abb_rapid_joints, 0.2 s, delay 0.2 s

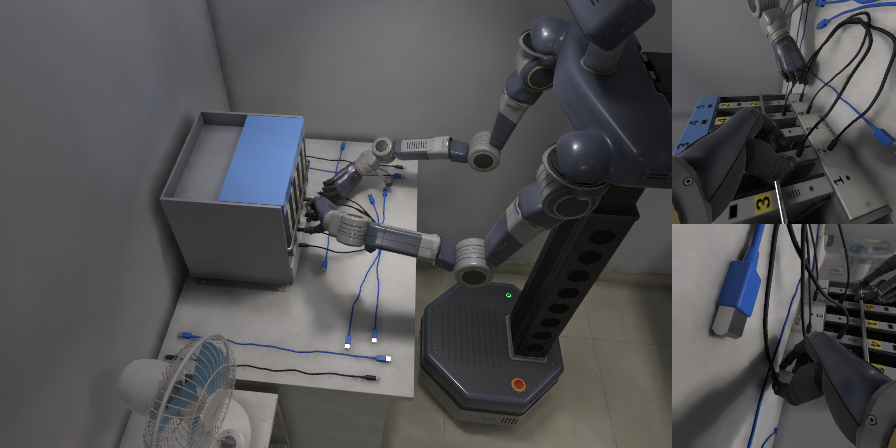R joints 0 18 9 57 62 -38 -145, 629 -173 17, 79 -17 -59, 22 97 2, 8, tips 15 30 124, 16 63 125, 6 43 75, -10 41 66, -21 39 60. L joints 1 30 -4 70 48 -61 -114, 638 71 149, 72 -7 -69, 5 100 -5, 9, tips 15 -29 124, 15 -64 125, 6 -43 74, -10 -40 66, -22 -39 59. Torso joints 630. Base. Camera 437 957 1234, 9 -63 -77, -99 -12 -2
T_ROB_R: MoveAbsJ [0.1,18.3,9.4,56.7,62.0,-37.7,-145.1], vmax, fine, tool0;
T_ROB_R: g_MoveTo 8.5;
T_ROB_R: Set_thumb [15.2,29.7,124.1];
T_ROB_R: Set_index [15.6,63.0,125.3];
T_ROB_R: Set_middle [6.4,43.3,74.7];
T_ROB_R: Set_ring [-9.6,40.5,65.9];
T_ROB_R: Set_little [-21.4,38.9,59.5];
T_ROB_L: MoveAbsJ [1.0,29.7,-3.8,69.8,48.0,-61.4,-114.0], vmax, fine, tool0;
T_ROB_L: g_MoveTo 9.4;
T_ROB_L: Set_thumb [15.0,-29.5,124.4];
T_ROB_L: Set_index [15.4,-64.3,125.3];
T_ROB_L: Set_middle [6.4,-43.4,74.3];
T_ROB_L: Set_ring [-10.0,-40.3,65.6];
T_ROB_L: Set_little [-21.6,-38.9,59.3];
Set_torso [630.4];
Set_base [0.0,0.0,0.0];

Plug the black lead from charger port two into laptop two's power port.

T_ROB_R: MoveAbsJ [-0.2,18.8,9.4,54.4,63.8,-36.7,-147.5], vmax, fine, tool0;
T_ROB_R: Set_thumb [15.2,30.6,124.3];
T_ROB_R: Set_index [15.5,62.8,125.6];
T_ROB_R: Set_middle [6.3,43.3,74.7];
T_ROB_R: Set_ring [-9.6,40.6,65.9];
T_ROB_R: Set_little [-21.2,38.9,59.7];
T_ROB_L: MoveAbsJ [1.0,29.8,-3.8,69.6,48.0,-61.3,-114.1], vmax, fine, tool0;
T_ROB_L: g_MoveTo 9.6;
T_ROB_L: Set_thumb [14.9,-29.5,124.5];
T_ROB_L: Set_index [15.0,-64.3,125.0];
T_ROB_L: Set_ring [-10.0,-40.3,65.2];
T_ROB_L: Set_little [-21.4,-38.9,59.4];
Set_base [0.2,0.0,0.0];
